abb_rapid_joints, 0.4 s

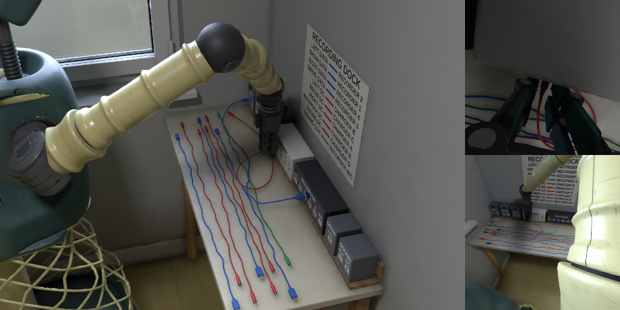R joints 125 12 34 95 -48 -49 56, 780 -41 822, 0 0 -100, -13 -99 0, 19. Torso joints 534. Base. Camera 76 -1419 1904, 31 75 -59, 92 -38 0
MoveAbsJ [124.7,11.9,34.4,94.6,-47.9,-48.9,56.1], vmax, fine, tool0;
g_MoveTo 19.4;
Set_torso [533.9];
Set_base [0.0,0.0,0.0];

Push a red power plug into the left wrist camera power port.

MoveAbsJ [128.1,12.4,35.2,96.1,-46.2,-50.9,55.3], vmax, fine, tool0;
Set_base [-0.2,0.0,0.0];
